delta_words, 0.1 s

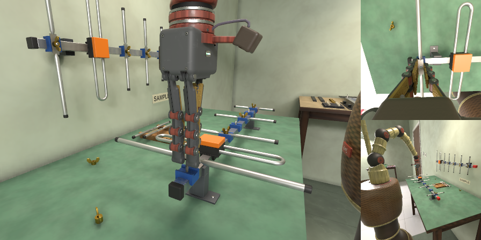R 14 130 297, -1 100 0, 50 0 87, 13. Base. Camera 246, 0 26 97, 100 0 0

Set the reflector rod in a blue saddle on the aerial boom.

R left 3 away 3 close 4 B500500500
